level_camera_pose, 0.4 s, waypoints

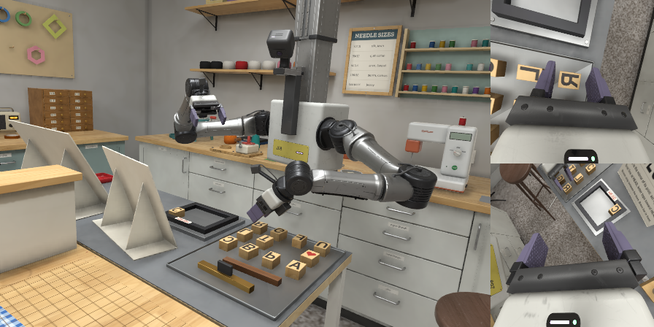R -121 103 1221, 38 63 -68, -90 8 -43, 94. L 62 347 962, -55 75 37, 56 0 83, 53. Base. Camera 409, 1 20 98, 100 -6 0
R470526555538563432410508457094 L516587491445575537556500583053 B500500500

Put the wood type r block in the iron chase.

L516588491445575537556500583053
